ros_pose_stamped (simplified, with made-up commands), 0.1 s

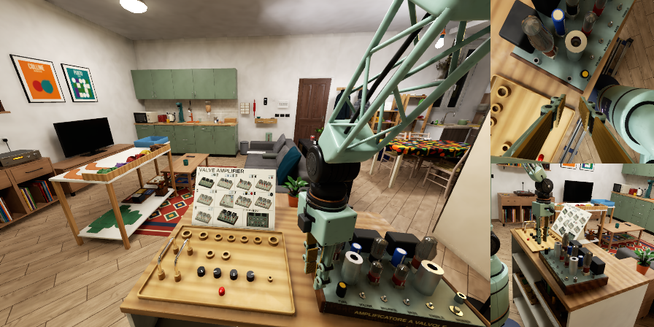R 362 -115 1014, -1 -3 -100, -100 8 1, 37. Base. Head -17 20. Camera 70 183 1485, 90 -27 -34, -29 -96 0
pose: {position: {x: 0.3625, y: -0.1153, z: 1.0137}, orientation: {x: 0.677, y: -0.736, z: 0.008, w: 0.015}}
gripper: {position: 0.0365}
base: {forward: 0.0000, left: 0.0000, turn_left: 0.000}
head: {pan: -0.290, tilt: 0.350}

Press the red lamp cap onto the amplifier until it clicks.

pose: {position: {x: 0.3795, y: -0.0723, z: 1.0027}, orientation: {x: 0.750, y: -0.661, z: 0.000, w: -0.001}}
